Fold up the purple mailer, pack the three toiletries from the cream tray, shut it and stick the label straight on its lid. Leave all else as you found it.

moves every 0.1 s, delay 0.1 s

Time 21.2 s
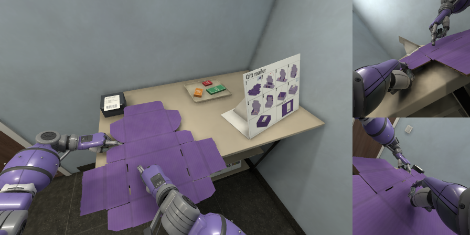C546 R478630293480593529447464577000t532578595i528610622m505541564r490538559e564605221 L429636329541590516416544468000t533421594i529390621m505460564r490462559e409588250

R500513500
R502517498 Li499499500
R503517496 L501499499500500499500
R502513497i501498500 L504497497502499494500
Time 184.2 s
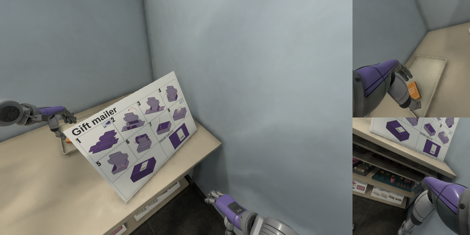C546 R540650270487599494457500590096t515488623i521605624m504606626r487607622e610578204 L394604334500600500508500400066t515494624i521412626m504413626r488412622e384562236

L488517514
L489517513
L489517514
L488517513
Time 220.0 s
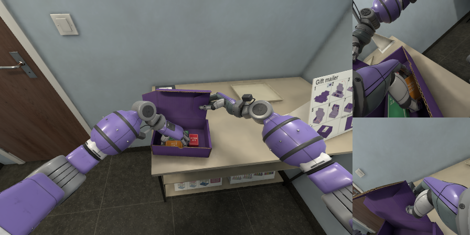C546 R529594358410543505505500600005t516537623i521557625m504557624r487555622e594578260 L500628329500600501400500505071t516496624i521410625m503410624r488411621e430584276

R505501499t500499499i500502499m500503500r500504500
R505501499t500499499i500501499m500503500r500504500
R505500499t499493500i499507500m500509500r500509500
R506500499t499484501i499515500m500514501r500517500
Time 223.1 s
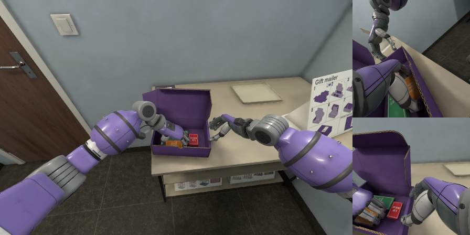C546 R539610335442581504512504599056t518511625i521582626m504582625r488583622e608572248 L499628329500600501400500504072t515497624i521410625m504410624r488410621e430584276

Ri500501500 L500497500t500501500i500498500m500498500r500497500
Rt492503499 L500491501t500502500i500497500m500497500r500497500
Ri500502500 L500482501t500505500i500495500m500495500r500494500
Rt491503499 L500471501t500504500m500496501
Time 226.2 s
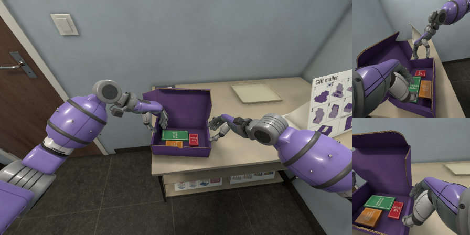C546 R538610335442581503512505599056t515511624i522583625m504582625r488583622e608572249 L484601333521596484416510446021t515471624i521436625m504435625r487435621e415580271

L484498505494483495500t500501500i500501500m500501500
Rt487504499 L484498505494483495500t500498500i500501500
Ri499499500 L484498504493483495500t500493498i500504499m500502499
L484498504493484496500t500499500i500499500m500499500
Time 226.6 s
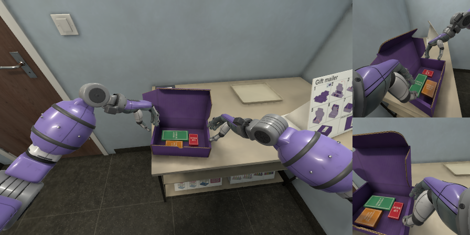C546 R538610335442581504512504599056t514511624i521582626m504582625r488583622e608572248 L478599334533593482433509426018t515470624i521437625m504437625r488436621e411580265

L484498505493483496500
L485498505494483496500
L484498504494483496500t500502501
Ri499499499 L485498504494484495500
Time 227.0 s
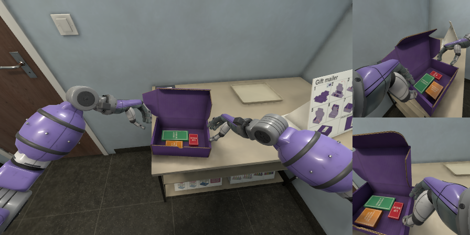C546 R538610335442581503512505599056t514511624i521582626m504582625r488583622e608572248 L470598336545588483458504409017t515469624i521437625m504437625r488436621e406581259

Rt488505499 L482497509494486492500
L479497516496489488500
L477497520498490485500
Rt488504499 L477497521498490484500
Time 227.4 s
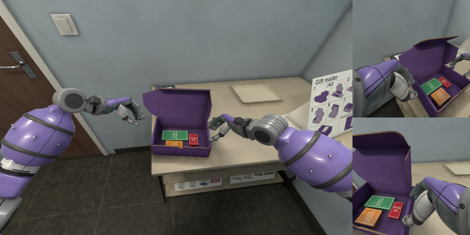C546 R538610335442581503512505599055t514512624i520582625m504582625r488583622e608572249 L463596340558580486475501403018t515470625i521437625m504436625r488436621e405581256

Rt489504499 L483497526497491485500
Ri501500500 L491499535494492486500
Ri501500501 L499500544491493487500
L505500548489493488500
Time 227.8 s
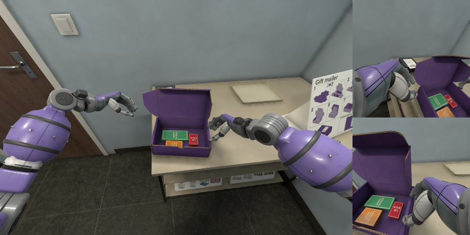C546 R538610335442581503512505599055t515512624i520582625m504582625r488583622e608572249 L457594351576564491489500401018t515470625i521437625m504436625r488436621e409582260

L520500535491493492500
L539500513496494497500
Ri500502500 L545501500499491501500
Rt489504499 L542501497500487502500
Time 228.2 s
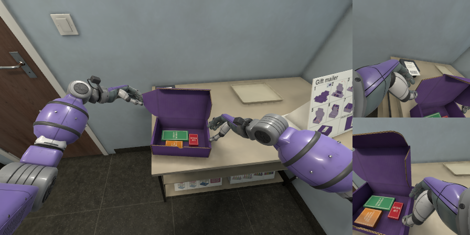C546 R538610335442581503513505599055t515511625i521581626m504582625r488583622e608572248 L466593365585553492497489401018t515470625i521437625m504436625r488436621e418581272

Ri500502500 L532501497501484502500
Rt490503499 L519501498501482502500
Ri500502500 L510500498500481502500
L504501497500480502500
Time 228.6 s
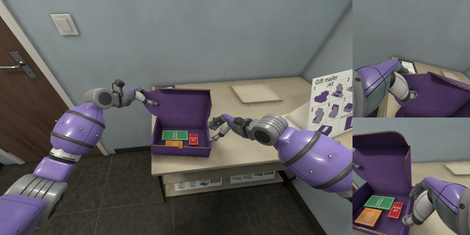C546 R538610335442581503512505599055t515511624i521581625m504582625r488583622e608572248 L479593364583555511520490402018t515470625i521437625m504436625r488436621e422588266

Ri500503500 L500501497500481502500
Rt490503499 L499501497500481502500
L499500497500480502500
Rt491503499 L500501497500480502500
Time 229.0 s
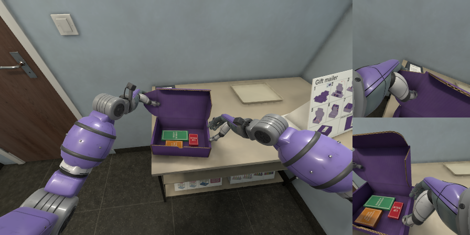C546 R538610335442581503512505599055t515512624i521581625m504582625r488583622e608572248 L480593363574557534547491412018t515470625i521436625m504436625r488436621e430594261

Ri500503500 L501501497500480502500
L501502497500480502500e522507496
L501502497499481502500t501498499i499501500e510501502
Ri500503500 L502501497499480503500e507498507
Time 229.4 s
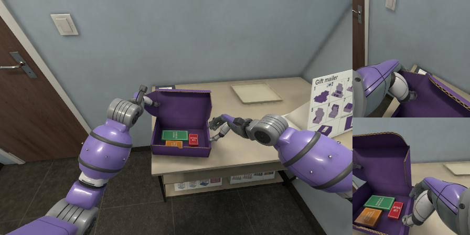C546 R538610335442581503512505599055t515512624i521582625m504582625r488583622e608572248 L479593362560559554571493430020t514471625i521436625m504436625r488436621e440599257

L503501498500480503500t502497499e507496510
Rt491502500i500504500 L503501498500480502500t502496499e506495513
L502501499500486502500i500501500
Le503498505
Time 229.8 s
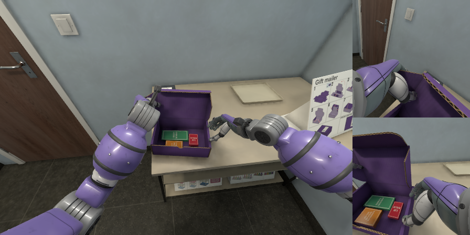C546 R538610335442581503512505599056t515512624i521582625m504582625r488583622e608572248 L479592360540560569588495453020t513471624i520437625m504436625r488436621e443598261

Lt504496499
Ri499501500 Lt504496500i501501500
Rt491502499i499500500
L500502501500499500500t504495500
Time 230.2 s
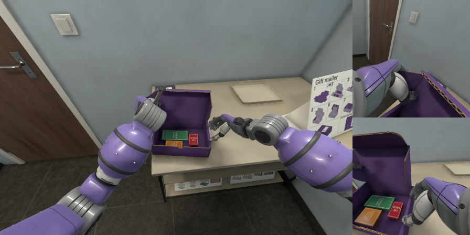C546 R538610335442581503512505599057t516511625i521584625m504582625r488583622e608572248 L479592360536561571590496457019t514471624i521437625m504436625r488436621e444597262

L499502502500501499500t504500500i500496500m500496500r500496500
Rt492502500i499499501 L498503505500509499500t504507499i500488500m500490500r500490500
L497503507500515499500t504515499i500481499m500486500r500486500
Ri499498500 L497502507500518498500t503516499i499483499
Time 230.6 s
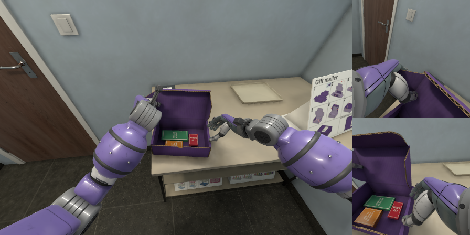C546 R538610335442581504512504599057t515511624i521584626m504582625r488583622e608572248 L478593361543561567586496449030t516474624i522429626m504430625r487429621e441597262

L497501507500518498500t501512500i499488499e468492499
Rt496503500i500501500 L496501506501518498500t498503500
Rt499507500i500498500m500499500 L493501505501519498500t497499501i500503501
Rt499510499i500496500m500498500 L487501502500519498500i500507501
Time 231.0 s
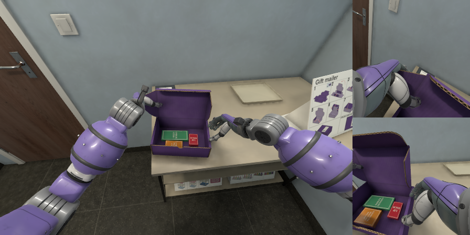C546 R538610335442581503512505599056t517511625i521583626m504582625r488583622e608572248 L478593363561559553569494428054t517487624i521414624m504422625r487421621e428593261

Rt499509499i500497500 L482501500499519498500t499498500
R498510499500500499500t498507499 L480501499499519499500
Rt497505500i500498500m500501500 L479500500499518500500
Rt497504500 L479500500498517503500
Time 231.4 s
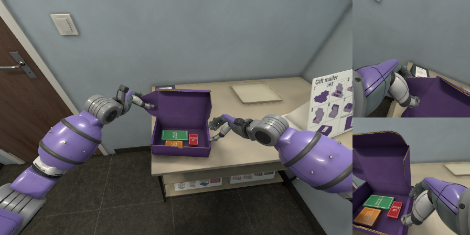C546 R539611335442582504512504599055t518511624i521583626m504580625r488583622e608572248 L471593362574558534546492412048t516485624i521421625m504422625r487421621e413585260

Rt497503500i500499500 L479500501497517505500
L479500501497518506500
Rt497502500 L481501503498518504500
R497510499m500501500 L486503510502516499500
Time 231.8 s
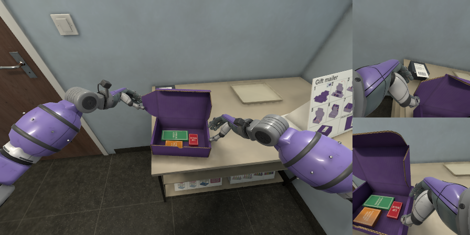C546 R539611335442582504512504599056t518511624i521583625m504581625r488583622e608572248 L463593361576564512523491403048t516485624i521421625m504422625r487421621e402574263

Ri499500500 L491505517505515495500
L493506520506516493500
Rt497502500 L495505520506514491500
L502504521504508486500
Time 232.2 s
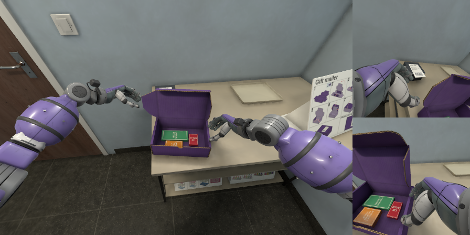C546 R539611335442582504512504599057t518511624i521582625m504582625r488583622e608572248 L458595368583556496497498400048t516485624i521421625m504422625r487421621e408573272

L513505518501502485500
Rt497502500 L525506507500500490500
L529505495
L520504482
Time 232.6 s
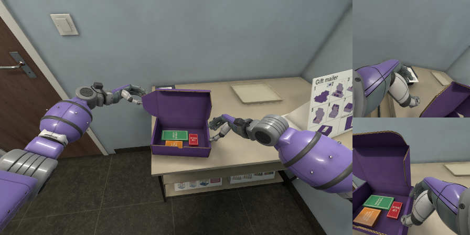C546 R538611335442581504512504599057t518510624i521582625m504582625r488583622e608572248 L466596371590543495494500400048t516485624i521421625m504422625r487421621e417575276

L509503474e482509476
L507504472e481507475
L511503476499500499500t500501501e487506480
L519500485t500502501e496504490
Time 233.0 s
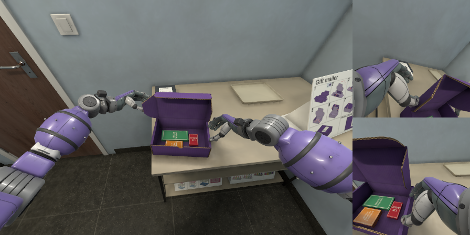C546 R539610335442582504512504599057t518511624i521582625m504582625r488583622e608572248 L472597360590543496495500400045t514481624i521421625m504422625r487421621e410580265

L527496495t501504501e503502500
L530494504t502505501
L526495508t504505501
L515498506
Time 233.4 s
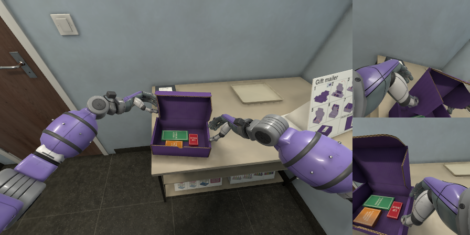C546 R539611335442582504512504599057t518511624i521582625m504582625r488583622e608572248 L483595359590542495494500400050t513486625i521421625m504422625r487421621e413581268

L505500503t504501500
hold
Lt503499499
Lt502498499
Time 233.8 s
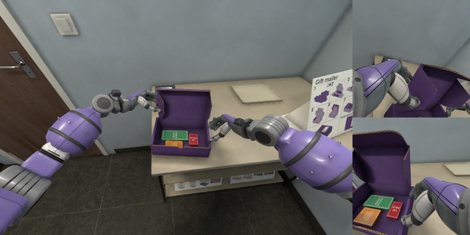C546 R539611335442581504512504599057t518511624i521583625m504582625r488583622e608572248 L484594360590542495495500400051t515487625i521421625m504422625r487421621e414581268

L502501501t501500500i500504500m500504500r500504500
L504501502t500501500i500510500m500509500r500509500
L506501502i500512500m500512500r500512500
L508501502i500513500m500512500r500512500
